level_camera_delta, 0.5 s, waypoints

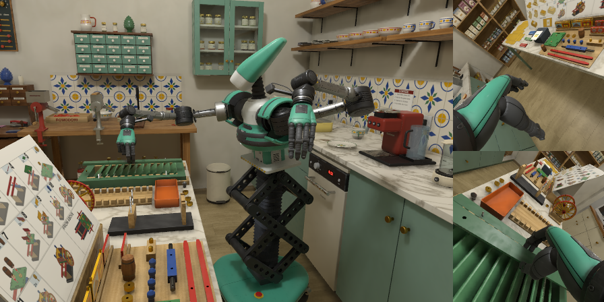R -413 407 1373, 1 100 0, 20 0 -98, 28, tips 15 24 124, 23 68 126, 6 68 125, -10 43 56, -22 42 51. L 202 236 923, -1 100 0, 20 1 98, 96, tips 15 12 123, 21 -106 124, 4 -106 125, -13 -107 122, -28 -104 102. Base. Camera 1366, 0 25 97, 100 -2 0

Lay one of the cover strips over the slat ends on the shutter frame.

R511512446500500501485t503527490i499486495m500487496r500500500l501500500 L500500500
